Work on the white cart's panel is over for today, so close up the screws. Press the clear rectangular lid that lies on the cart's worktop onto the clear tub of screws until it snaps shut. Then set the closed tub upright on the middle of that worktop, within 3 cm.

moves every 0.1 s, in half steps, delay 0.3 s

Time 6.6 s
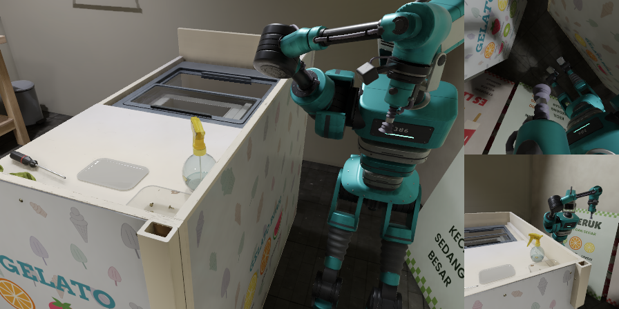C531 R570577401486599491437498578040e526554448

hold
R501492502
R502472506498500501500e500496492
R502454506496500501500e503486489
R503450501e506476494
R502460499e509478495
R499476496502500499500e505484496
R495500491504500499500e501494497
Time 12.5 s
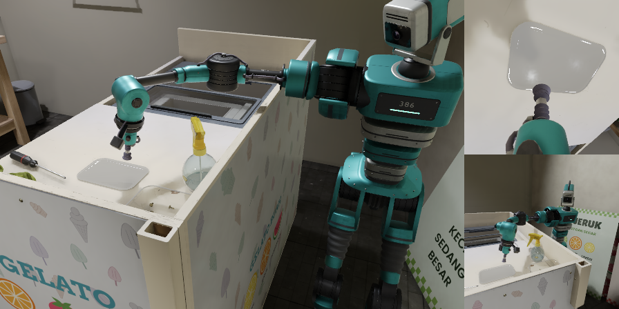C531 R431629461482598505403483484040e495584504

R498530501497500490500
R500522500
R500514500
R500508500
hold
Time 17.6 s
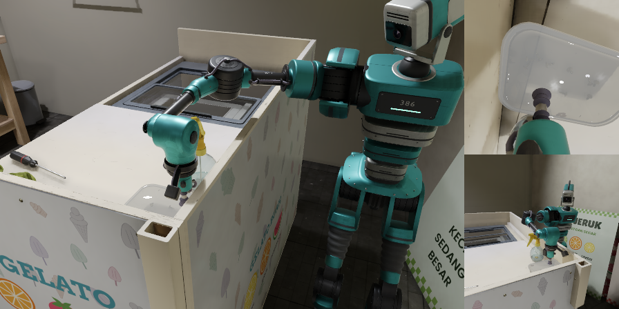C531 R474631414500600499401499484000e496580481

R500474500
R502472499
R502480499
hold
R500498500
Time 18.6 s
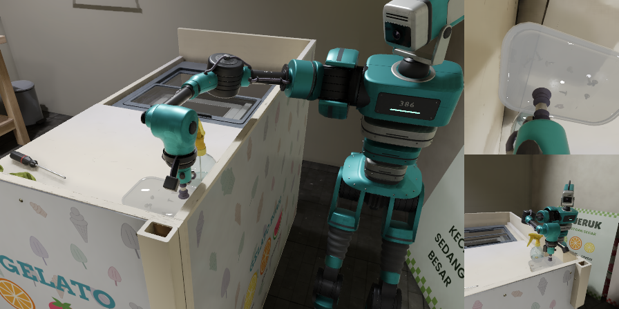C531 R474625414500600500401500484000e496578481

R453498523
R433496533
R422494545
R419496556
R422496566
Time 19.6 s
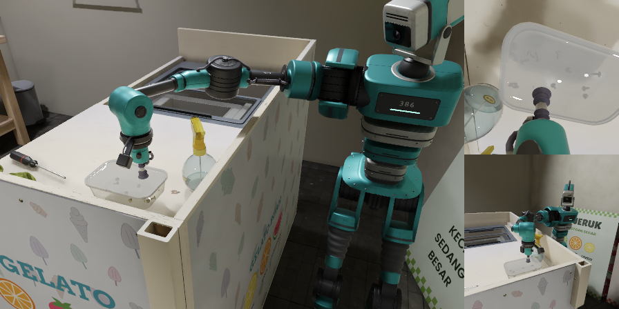C531 R447623434500600500401500484000e495580484

R478500597
R480500598
R482504598
R484512591
R488522569
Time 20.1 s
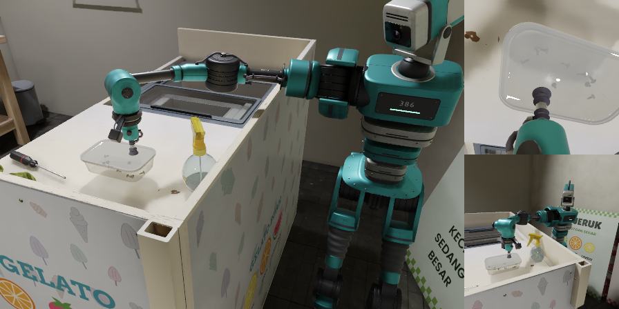C531 R437623460500600500401500484000e495582500

R491530545
R494528523
R499520509
R499512504
R501508502500498500530
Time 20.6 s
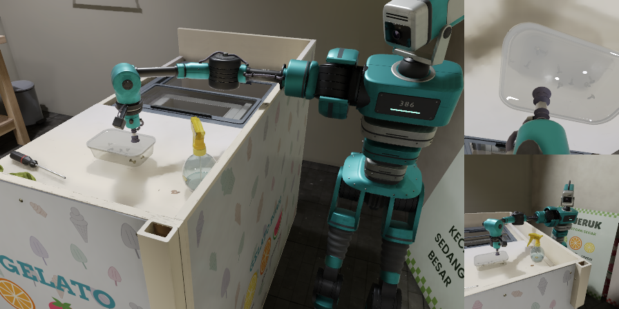C531 R433627481500600500401500484000e496586511

hold
hold
hold
R498506501
hold
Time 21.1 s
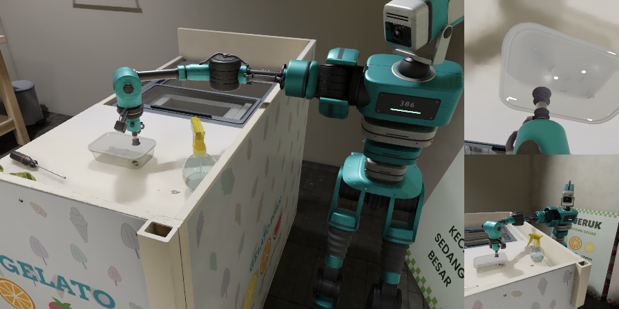C531 R433630482500600500401500484000e496587512

hold
hold
R500492500
R501480502501502502500
R500472500505500509500
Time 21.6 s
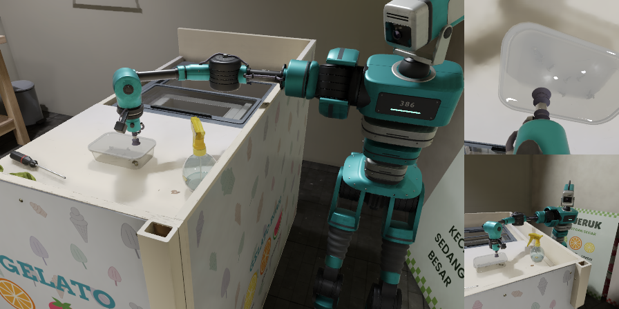C531 R433630482500600500401500483040e496587512

R504462499510500520500
R506456498513500527500
R507454502513500529500
R511454501514500531500
R513456500514500531500
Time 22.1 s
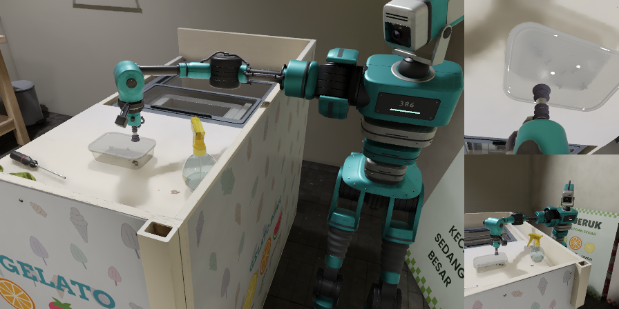C531 R433624482492600504402493484040e497587515

R515456502514500531500
R519458500514500531500
R519462500513500529500
R515466502511500524500
R511476501509502516500
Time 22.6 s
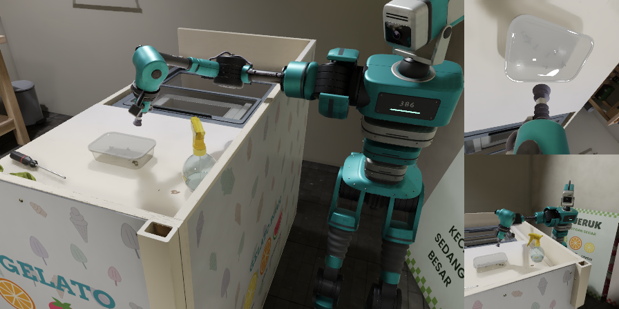C531 R436611483463591516408466481040e500590524

R506486500505502511500
R504494501
hold
hold
hold
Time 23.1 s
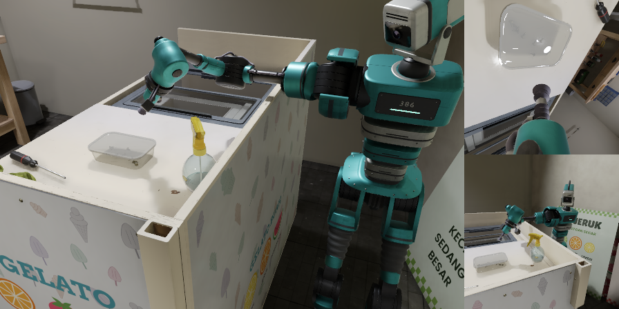C531 R440603483445580524417449478040e502592527

hold
hold
hold
hold
hold
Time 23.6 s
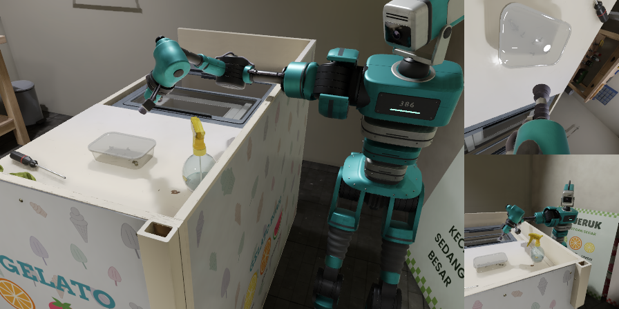C531 R440603483445580524417449478040e502592527

hold
hold
hold
hold
hold
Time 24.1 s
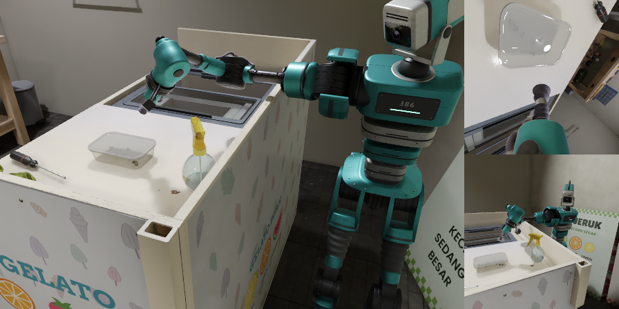C531 R440603483445580524417449478040e502592527

done
